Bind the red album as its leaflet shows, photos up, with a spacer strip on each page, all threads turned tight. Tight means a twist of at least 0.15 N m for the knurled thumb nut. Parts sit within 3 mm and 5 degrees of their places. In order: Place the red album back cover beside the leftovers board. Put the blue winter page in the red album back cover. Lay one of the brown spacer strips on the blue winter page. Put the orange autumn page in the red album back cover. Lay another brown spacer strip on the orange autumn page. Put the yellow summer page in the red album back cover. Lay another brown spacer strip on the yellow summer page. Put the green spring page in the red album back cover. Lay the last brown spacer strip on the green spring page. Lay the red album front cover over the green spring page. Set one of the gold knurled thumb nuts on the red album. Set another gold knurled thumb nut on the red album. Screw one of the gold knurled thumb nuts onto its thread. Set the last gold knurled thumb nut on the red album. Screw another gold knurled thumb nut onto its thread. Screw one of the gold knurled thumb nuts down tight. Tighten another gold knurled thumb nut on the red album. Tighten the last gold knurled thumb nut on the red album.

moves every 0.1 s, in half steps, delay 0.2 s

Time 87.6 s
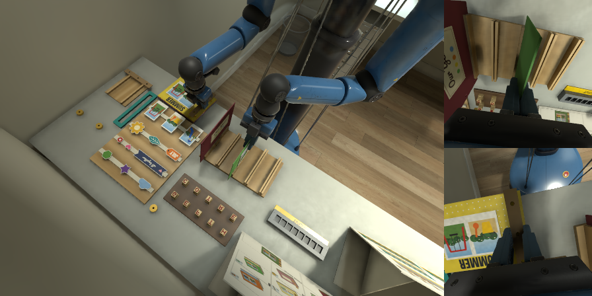C563 R497689394515597519579500439021e541625441 L537670338486596477584499445006e622625369

R500508500
R500510500
R500512500
R500500500 L500500500500500500500
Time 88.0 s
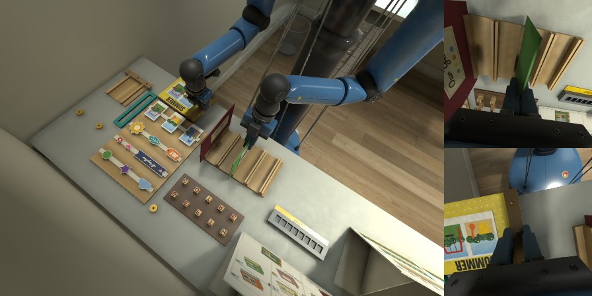C563 R498690393515597519579500439021e541625441 L537670338486596477584499445006e622625369

hold
hold
hold
hold
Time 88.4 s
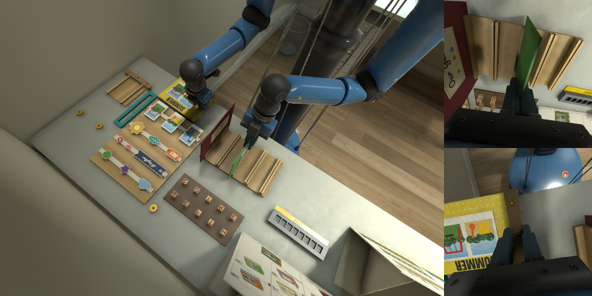C563 R498690393515597519579499439021e541625441 L537670338486596477584499445006e622625369

hold
R500498500
R500498500502500500500
R500498502
hold
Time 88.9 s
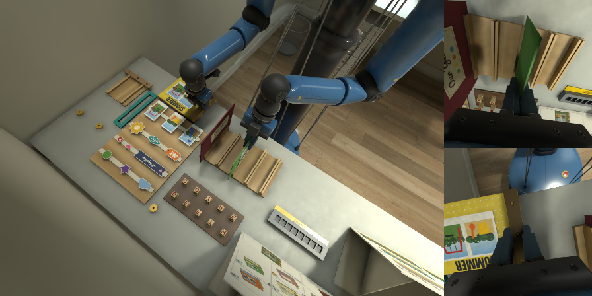C563 R498690393515597519579499439021e541625441 L537670338486596477584499445006e622625369

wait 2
R500500500
R498502500
hold
R500500498
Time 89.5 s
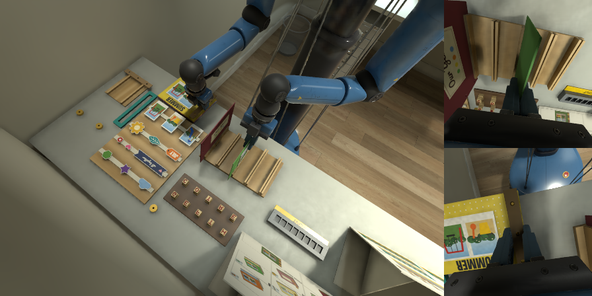C563 R497690393515597520579500439021e541625441 L537670338486596477584499445006e622625369

R502500498
hold
R502502500
R502502502
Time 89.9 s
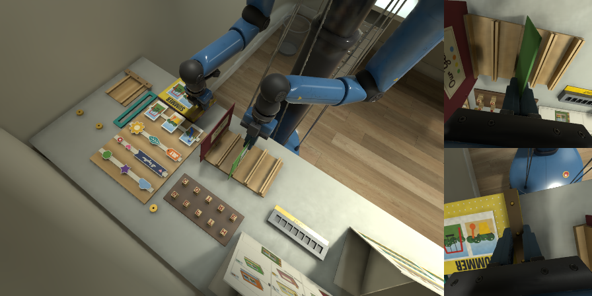C563 R498690393515597520579500439021e541625441 L537670338486596477584499445006e622625369

R500502502
R498504500
R498506500
R500508500
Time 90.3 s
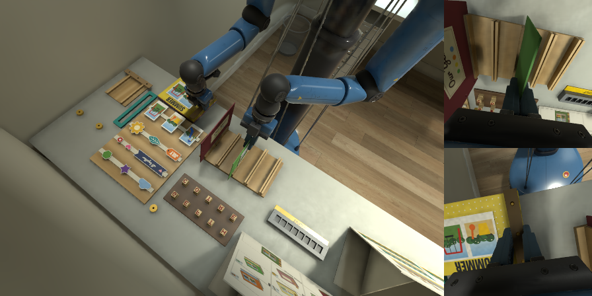C563 R498691393515597520579500439021e541625441 L537670338486596477584499445006e622625369

R502510500
R502510500
R500506500
hold
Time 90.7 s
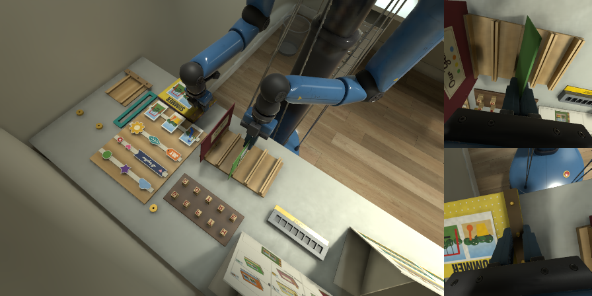C563 R498693393515597520579500439021e541625441 L537670338486596477584499445006e622625369

R500502500
hold
hold
R500498500500498500510
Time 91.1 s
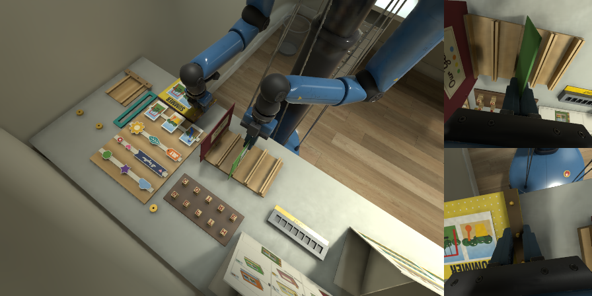C563 R498694393515597520579500439021e541625441 L537670338486596477584499445006e622625369

R500498500500498500509
hold
hold
hold
hold
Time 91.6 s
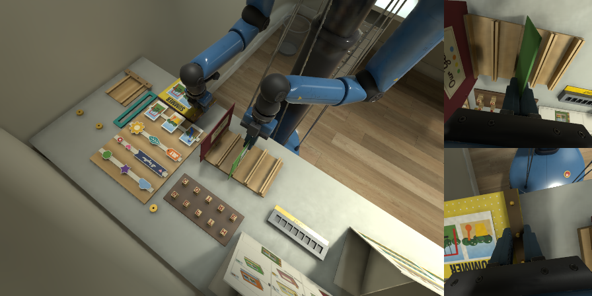C563 R498693393515597520580500440031e541625441 L537670338486596477584499445006e622625369

R500492500500500500506 L500496500
R500472500500500502500 L500486500
R492454497494496509500 L500472500
R479454490485484528500 L500462500
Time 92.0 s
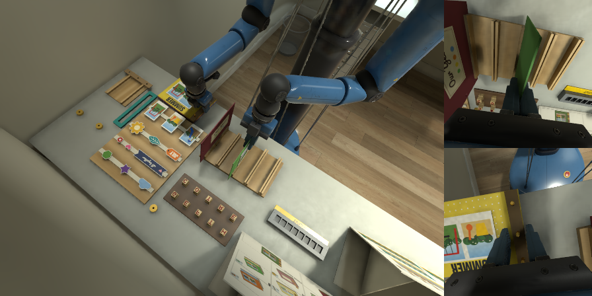C563 R498692393515597520580500440030e541625441 L537669338486596477584499445006e622625369

R463464480478474547500 L500454500
R446476469474470559500 L502448500
R429486462473468562500 L502448502502496500500
R414496455475468565500 L500454510511486506500
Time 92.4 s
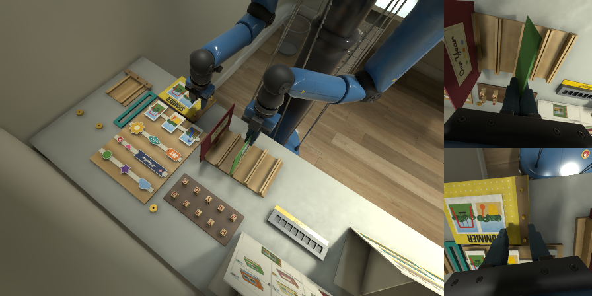C563 R490683389482598505586518452036e548624450 L537659338486596477584499445006e620625369

R407502450477468565500 L498464522524472512500
R405500448477466565500 L499478540538460512500
R409494448475462565500 L499488557547454510500
R422488455474460561500 L497492564552454507500
